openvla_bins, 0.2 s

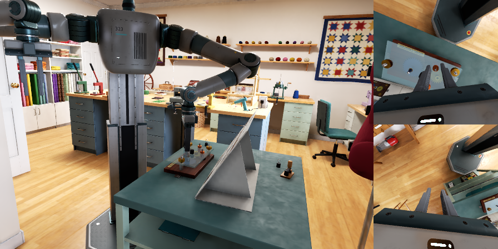R -529 -113 807, -4 97 24, 84 -10 54, 33. L 0 111 1130, -4 97 23, -10 -24 97, 33. Base. Camera 442, 4 -97 -24

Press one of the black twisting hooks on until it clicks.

128 128 128 128 128 128 65 131 113 125 128 128 128 65 128 128 128
